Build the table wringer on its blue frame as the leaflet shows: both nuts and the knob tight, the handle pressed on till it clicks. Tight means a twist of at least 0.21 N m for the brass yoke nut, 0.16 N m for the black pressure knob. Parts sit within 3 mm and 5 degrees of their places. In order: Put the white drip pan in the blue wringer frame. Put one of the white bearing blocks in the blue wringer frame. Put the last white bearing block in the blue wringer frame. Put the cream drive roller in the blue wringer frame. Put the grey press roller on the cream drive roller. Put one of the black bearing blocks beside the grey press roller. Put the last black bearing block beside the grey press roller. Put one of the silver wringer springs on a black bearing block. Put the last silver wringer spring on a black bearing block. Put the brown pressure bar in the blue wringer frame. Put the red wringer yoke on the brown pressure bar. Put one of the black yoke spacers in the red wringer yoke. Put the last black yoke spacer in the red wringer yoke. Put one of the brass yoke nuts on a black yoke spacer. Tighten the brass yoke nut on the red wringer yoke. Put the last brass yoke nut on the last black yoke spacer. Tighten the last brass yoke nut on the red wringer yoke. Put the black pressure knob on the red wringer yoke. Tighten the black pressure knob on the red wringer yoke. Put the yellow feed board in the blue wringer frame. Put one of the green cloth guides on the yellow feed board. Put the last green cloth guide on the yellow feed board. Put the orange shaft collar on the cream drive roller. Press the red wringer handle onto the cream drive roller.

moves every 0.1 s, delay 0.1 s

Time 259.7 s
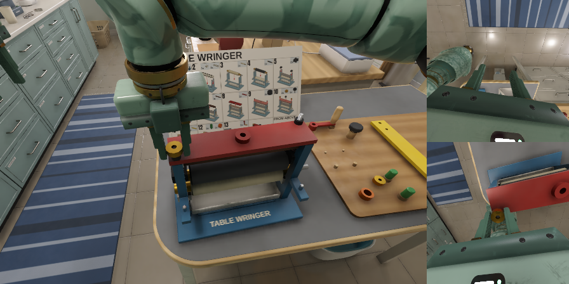C546 R486565305500600501600500502027e558514291 L400556340500600500507500600054e379516272 E507545

R500499500501549501500
R500499500500549500500
R500499500500549501500e499509503
R500499500500546501500
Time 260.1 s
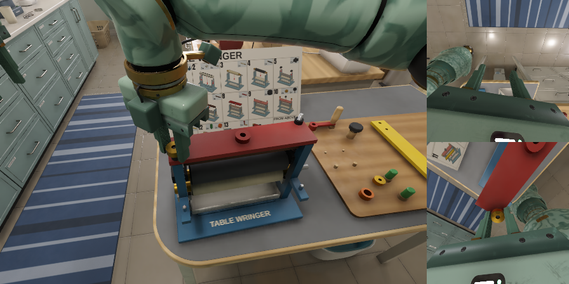C546 R486565305500600501573501432027e558517292 L400555340500600500507500600054e379517272 E507545

R501499500500528500500
R501499500500509500500
hold
hold
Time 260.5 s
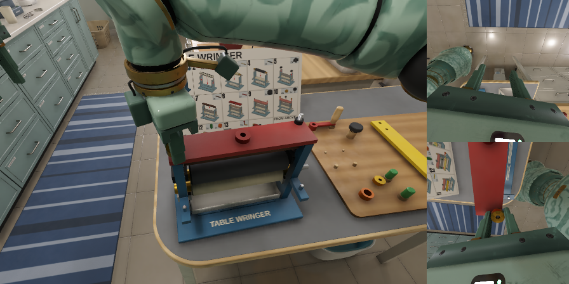C546 R486565305500600501546501411027e558518293 L400555340500600500507500600054e379516272 E507545

R501499500500505500490
R501499500500510500500
R501499500500511500500
R501499500500511500500
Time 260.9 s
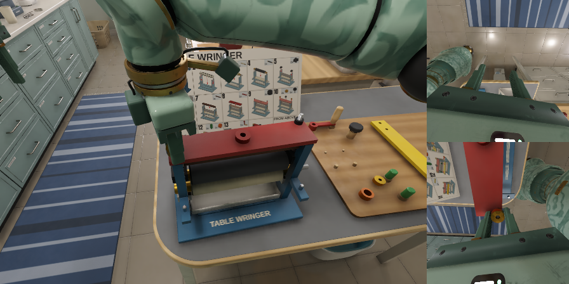C546 R486565305500600501537501407027e558518293 L400556340500600500507500600054e379516272 E507545

R501499500500512500500
R501499500500512500500
R501499500500512500500
R501499500500512500500
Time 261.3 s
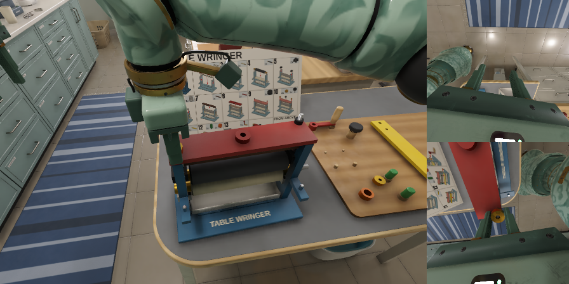C546 R486565305500600501519501402027e557519293 L400556340500600500507500600054e379516272 E507545

R501499500500511500500
R501499500500511501500
R501499500500512501500
R501499500500512500500
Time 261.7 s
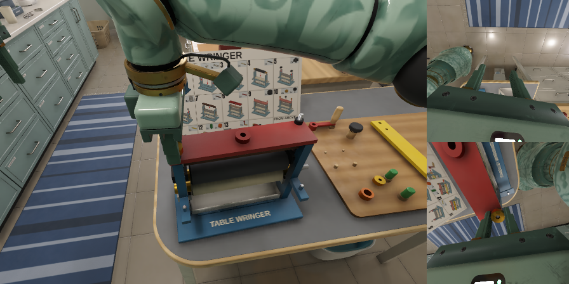C546 R486565305500600501502501400027e558520293 L400555340500600500507500600054e379516272 E507545

R501499500500509500500
R501499500500506500500
R501499500500505500500
R500499500500505500500
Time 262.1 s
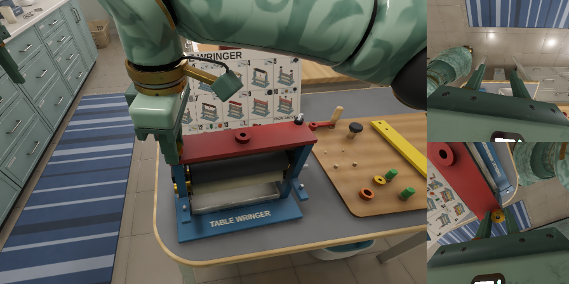C546 R486565305500600501490501401027e558520293 L400555340500600500507500600054e379516272 E507545

R500499500501504500500
R500499500501504500500
R500499500500505500500
R500499500500505500500
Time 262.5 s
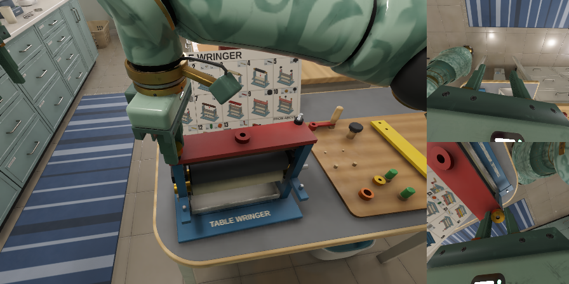C546 R486565305500600501484501401027e557521293 L400555340500600500507500600054e379516272 E507545

R500499500501504500500
R500499500501504500500
R500499500500505500500
R500499500500505500500
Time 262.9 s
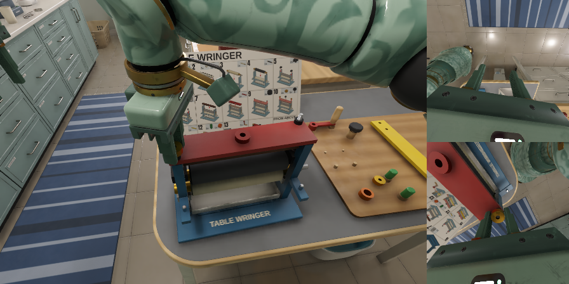C546 R486565305500600501478501402027e557521293 L400555340500600500507500600054e379516272 E507545

R500499500500508500500
R500499500500511500500
R500499500501512500500
R501499500501512500500
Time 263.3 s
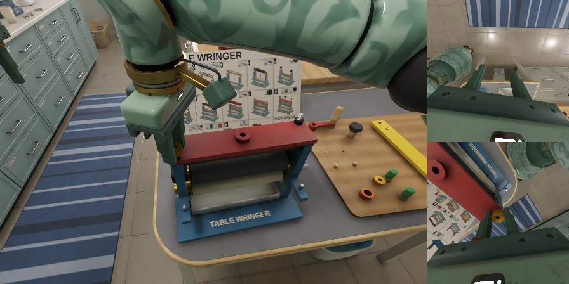C546 R486565305500600501465501406027e557521294 L400555340500600500507500600054e379516272 E507545

R501499500500512500500
R500499500500511500500
R500500500500507500500
hold
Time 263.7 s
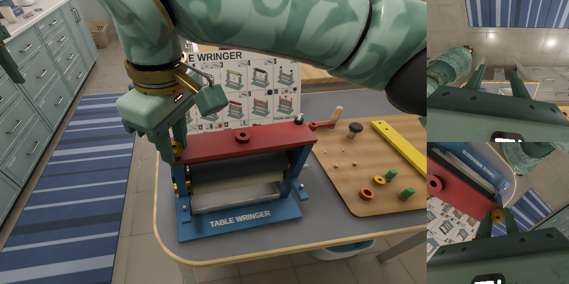C546 R486564305500600501450501414025e557522294 L400555340500600500507500600054e379516272 E507545

hold
R500500500500492500511
R500500500500483500500
R500500499500474500500
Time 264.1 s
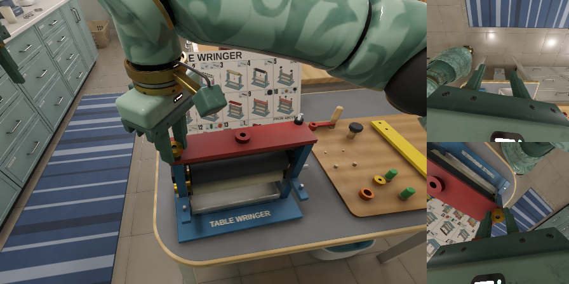C546 R486565306500600501457501410036e557521294 L400556340500600500507500600054e379517272 E507545

R500500499501466500500
R501500499500463500500e502496499
R501499499500462499500
R500499500500462500500
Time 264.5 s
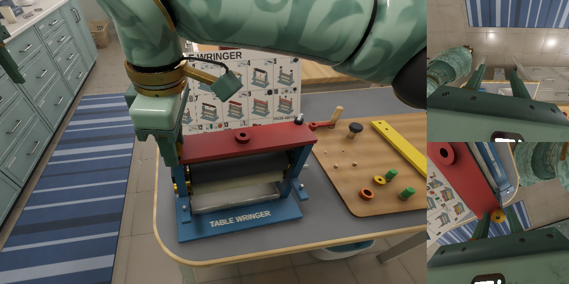C546 R487565306500600501507501400036e557519293 L400556340500600500507500600054e379517272 E507545

R500499500500465500500
R501500499500479500500
R500500499500493500500
hold
